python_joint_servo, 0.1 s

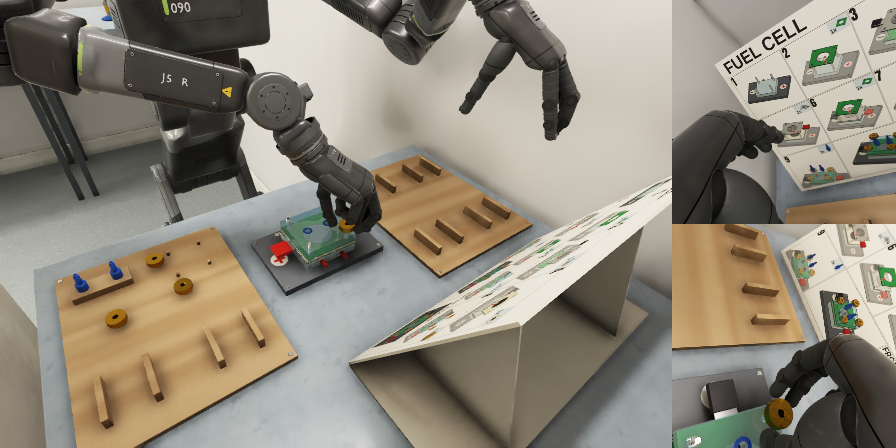R joints 85 19 -104 86 67 -40 32, 516 36 61, -1 0 -100, 68 73 -1, 26, tips 15 26 124, 24 68 125, 6 67 125, -10 41 59, -22 41 54. L joints 66 23 -36 82 24 -100 43, 619 225 235, 0 -1 -100, -94 -33 0, 96, tips 15 12 123, 21 -106 124, 4 -106 125, -13 -107 122, -28 -105 102. Torso joints 356. Base. Camera 889 -249 446, -63 45 -64, 56 83 3
right.servo_j([1.481, 0.333, -1.817, 1.495, 1.165, -0.706, 0.551])
right.gripper.move(0.026)
right.move_thumb(0.015, 0.026, 0.124)
right.move_index(0.024, 0.068, 0.125)
right.move_middle(0.006, 0.067, 0.125)
right.move_ring(-0.010, 0.041, 0.059)
right.move_little(-0.022, 0.041, 0.054)
left.servo_j([1.147, 0.400, -0.627, 1.424, 0.427, -1.752, 0.756])
left.gripper.move(0.096)
left.move_thumb(0.015, 0.012, 0.123)
left.move_index(0.021, -0.106, 0.124)
left.move_middle(0.004, -0.106, 0.125)
left.move_ring(-0.013, -0.107, 0.122)
left.move_little(-0.028, -0.105, 0.102)
torso.move(0.356)
base.move(0.000, 0.000, 0.000)

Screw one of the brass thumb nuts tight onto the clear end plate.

right.servo_j([1.454, 0.338, -1.771, 1.385, 1.554, -0.667, -0.088])
right.move_index(0.024, 0.067, 0.125)
right.move_ring(-0.010, 0.041, 0.060)
right.move_little(-0.022, 0.041, 0.053)
left.move_ring(-0.013, -0.106, 0.122)
